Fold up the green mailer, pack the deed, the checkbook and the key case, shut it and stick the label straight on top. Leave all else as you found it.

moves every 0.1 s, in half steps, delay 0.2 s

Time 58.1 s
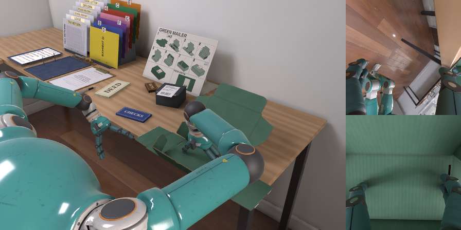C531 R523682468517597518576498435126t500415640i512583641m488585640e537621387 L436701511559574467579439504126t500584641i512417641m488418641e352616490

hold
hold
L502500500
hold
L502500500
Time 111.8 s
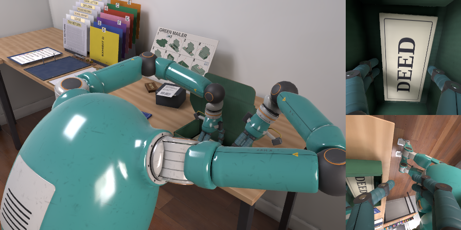C531 R542649434448586498458472413036t500473646i512526646m488526646e575605362 L531680484500600500571500571105t500562646i512439647m488440647e472612527

Re500500502 L478386513t500501500m500497499e473432512
L455410528t500496501i500503500m500502500
L428450548t500492502i500506501m500506501
L406486565500498502500t500500501i500499500m500501500
L399500572500494500500t500503500m500501500
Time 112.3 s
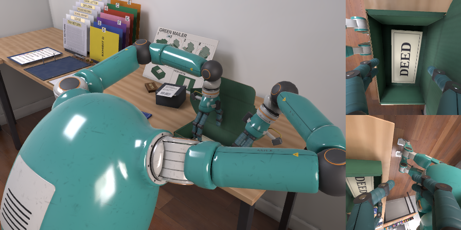C531 R542649434448586498458472413036t500473646i512526646m488526646e575605362 L527658486501600500571499570103t500560645i512442647m488438647e466599530

L398500570500490500500t500504499
L398500570500486502500
L400500570498486502500e379494534
L403500576498486502500e376496525
L408500581500486502500e377500515
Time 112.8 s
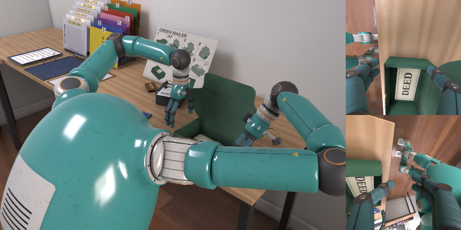C531 R542649435448585498458472413036t500473646i512526646m488526646e575605362 L500656504501600501566499575102t500560646i512441647m488441647e438598545

L413500588500486502500e376500505
L417500590500488502500e384498493
L415500592500488502500
L415500592500488502500
L416500594502488502500
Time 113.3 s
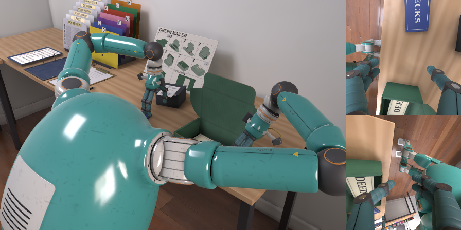C531 R542649435448585498458472413036t500473646i512526646m488526646e575605362 L476656526500600500556500583102t500560645i512441647m488441647e404598548

L421506589502490502500
L432528578500494500500
L447542558500498500500
L472530530
L493510509
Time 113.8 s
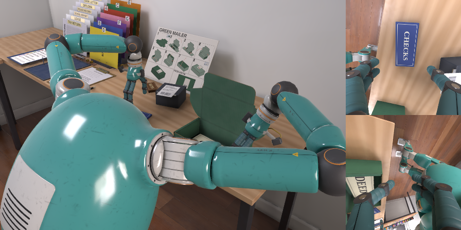C531 R542649434448586498458472413036t500473646i512526646m488526646e575605362 L455659550500600500548500588102t500560645i512441647m488441647e381599541

hold
hold
hold
hold
hold
L500498498
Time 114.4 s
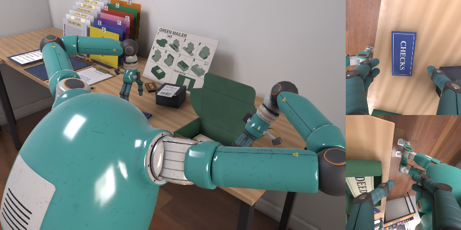C531 R542649435448586498458472413036t500473646i512526646m488526646e575605362 L451663554500600500548500588102t500560645i512441647m488441647e378599540

hold
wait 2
L500532500t500495500i500505500m500504500
L500564500
L498578500m500504500
L498572500t500500501i500501500m500501500
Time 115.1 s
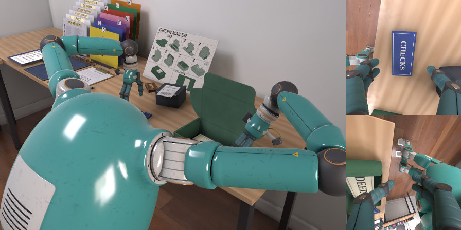C531 R542649434448586498458472413036t500473646i512526646m488526646e575605362 L451665553500600500548500588100t500559645i512442647m488441647e378600540

L498554500t500494501i500504501m500504501e507506505
L500532500t500501500i500501500m500501500
L502514500t500494500i500506500m500506500
Lt500501499i500499499m500500499
Lt500496500i500503500m500503500
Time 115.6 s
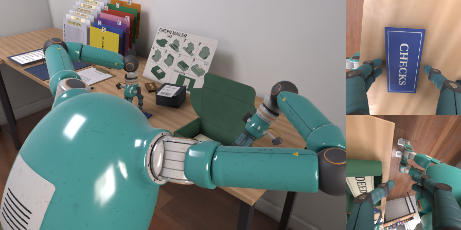C531 R542649435448586498458472413036t500473646i512526646m488526646e575605362 L451681554500600500548500588090t500553646i512447647m488446647e380603542

Lt500503500i500498500m500499500
Lt500498500i500504500m500505500
Lt500490500i500512500m500512500
hold
Lt500491499i500512500m500513500
Lt500506499i500501500m500501500
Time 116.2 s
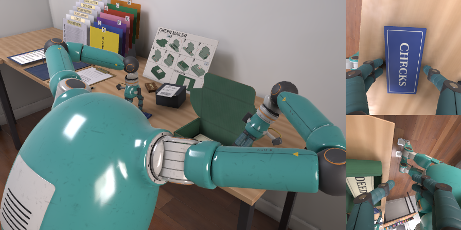C531 R542649434448586498458472413036t500473646i512526646m488526646e575605362 L451681553500600500548500588082t500550646i512451646m488450646e380603542

Lt500499500i500505500m500504500
Lt500491500i500509500m500508500
Lt500482499i500516499m500515499
hold
Lt500483498i500517498m500516499
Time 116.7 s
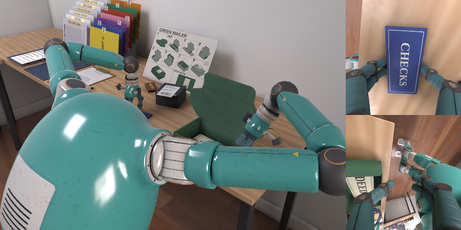C531 R542649434448586498458472413036t500473646i512526646m488526646e575605362 L451681553500600500548500588073t500547646i512456646m488456646e380603542

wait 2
L500452502
L502404500
L512384486
L526396470
L551432445500504500500
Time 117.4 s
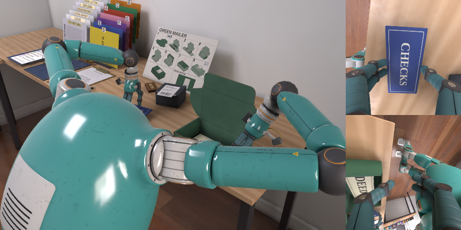C531 R542649435448586498458472413036t500473646i512526646m488526646e575605362 L451675554500600500548500588069t500545646i512459646m488459647e379601541

L572470422500510500500e566492525
L581494412500512500500
L583498410500512500500
L581500410498512500500
L583500410498512500500e609498516
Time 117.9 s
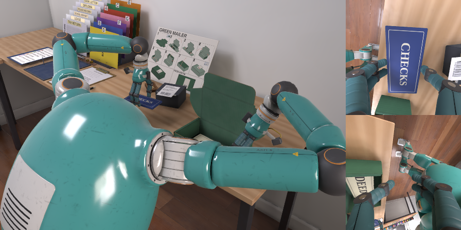C531 R542649435448586497458472413036t500473646i512526646m488526646e575605362 L465656538500600501553499585069t500545646i512459646m488459647e391598545

L583502410500512500500e614496507
L585502414500512498500e619498496
L590502419500512498500e619502488
L593504425500512498500e622502476
L595504427500512500500e621502466
